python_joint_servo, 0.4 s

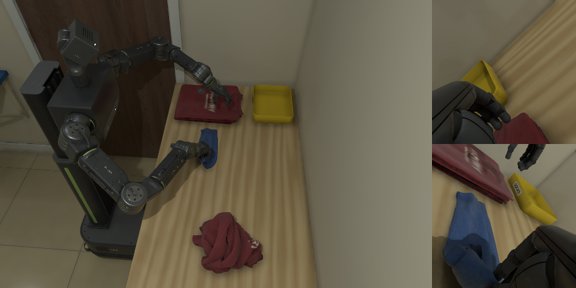R joints 63 38 -81 105 58 -44 13, 507 -16 67, 7 11 -99, 55 83 13, 2, tips 13 27 106, 17 42 105, 2 41 106, -10 39 103, -23 40 92. L joints 70 59 -74 104 52 -65 50, 576 263 133, 0 0 -100, -100 0 0, 37, tips 13 -15 104, 17 -64 105, 3 -64 105, -10 -64 103, -23 -67 91. Torso joints 706. Base. Camera 641 -969 1265, -5 65 -76, 100 8 1
right.servo_j([1.105, 0.661, -1.416, 1.826, 1.020, -0.763, 0.233])
right.gripper.move(0.002)
right.move_thumb(0.013, 0.027, 0.106)
right.move_index(0.017, 0.042, 0.105)
right.move_middle(0.002, 0.041, 0.106)
right.move_ring(-0.010, 0.039, 0.103)
right.move_little(-0.023, 0.040, 0.092)
left.servo_j([1.218, 1.022, -1.293, 1.816, 0.907, -1.133, 0.868])
left.gripper.move(0.037)
left.move_thumb(0.013, -0.015, 0.104)
left.move_index(0.017, -0.064, 0.105)
left.move_middle(0.003, -0.064, 0.105)
left.move_ring(-0.010, -0.064, 0.103)
left.move_little(-0.023, -0.067, 0.091)
torso.move(0.706)
base.move(0.000, 0.000, 0.000)

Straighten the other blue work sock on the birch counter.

right.servo_j([1.249, 0.470, -1.480, 1.598, 1.358, -0.899, -0.134])
right.gripper.move(0.000)
right.move_thumb(0.017, 0.062, 0.089)
right.move_index(0.016, 0.023, 0.097)
right.move_middle(0.004, 0.031, 0.101)
right.move_ring(-0.010, 0.039, 0.102)
right.move_little(-0.023, 0.041, 0.092)
left.servo_j([1.220, 1.023, -1.292, 1.817, 0.910, -1.135, 0.867])
left.move_middle(0.003, -0.065, 0.105)
left.move_ring(-0.011, -0.065, 0.103)
left.move_little(-0.023, -0.066, 0.092)
torso.move(0.705)
